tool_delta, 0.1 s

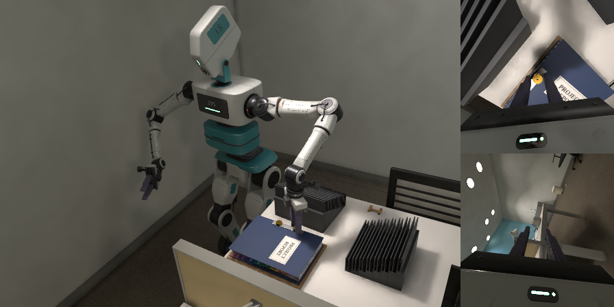R -531 1043 1508, -11 0 -99, -6 100 1, 40. L 157 1070 1211, 0 100 0, 23 0 -97, 35. Base. Camera 1891, -5 50 87, 99 11 0

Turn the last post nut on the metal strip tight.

R500500500 L500500500500500494487 B500500500
